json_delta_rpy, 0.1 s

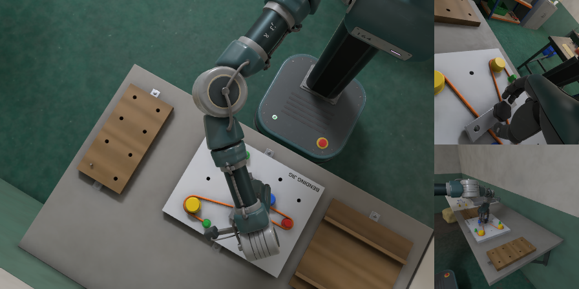R 530 -71 69, 0 1 -100, -85 -52 -1, 45, tips 15 17 124, 23 77 125, 6 77 125, -10 40 66, -21 39 59. Base. Camera 622 -97 1184, -16 -9 -98, -50 87 0

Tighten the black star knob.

{"arm": {"position": {"x": -0.2, "y": 0.2, "z": 0.9}, "rotation": {"roll": 0.3, "pitch": 0.2, "yaw": 1.9}}}
